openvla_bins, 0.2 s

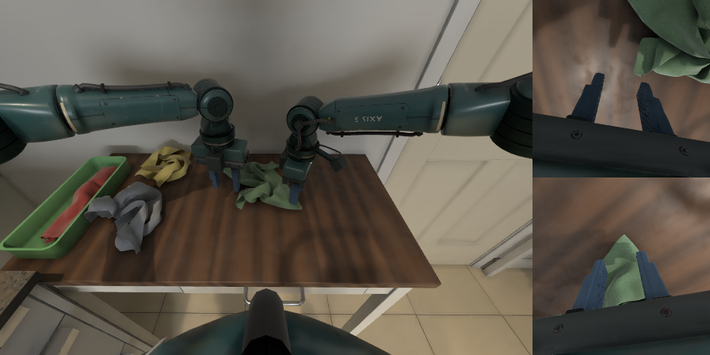R 77 40 537, 0 75 66, -38 61 -69, 37. L -97 16 516, 0 74 67, 98 13 -14, 40. Base. Head 0 42. Camera 1282, 0 -74 -67

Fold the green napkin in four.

127 128 127 128 149 145 94 139 132 132 128 110 112 103 128 128 128 128 128
